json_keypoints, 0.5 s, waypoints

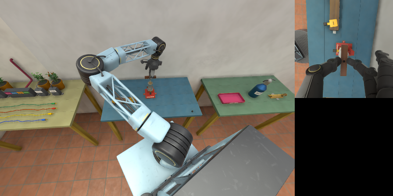R 620 -265 252, 8 13 -99, 88 -48 1, 13, tips 0 -19 175, 30 100 174, 0 17 177, -30 95 176. Camera 3 163 923, 51 -33 -80, -54 -84 0
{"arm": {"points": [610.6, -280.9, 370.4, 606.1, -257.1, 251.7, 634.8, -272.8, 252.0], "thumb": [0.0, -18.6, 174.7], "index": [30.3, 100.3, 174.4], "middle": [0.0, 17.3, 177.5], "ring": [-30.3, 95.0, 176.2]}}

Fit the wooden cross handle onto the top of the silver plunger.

{"arm": {"points": [606.4, -278.9, 362.1, 611.3, -260.3, 243.2, 628.7, -270.1, 244.1], "thumb": [0.0, 8.8, 160.7], "index": [30.3, 100.1, 174.5], "middle": [0.0, -26.6, 150.7], "ring": [-30.3, 94.9, 176.3]}}
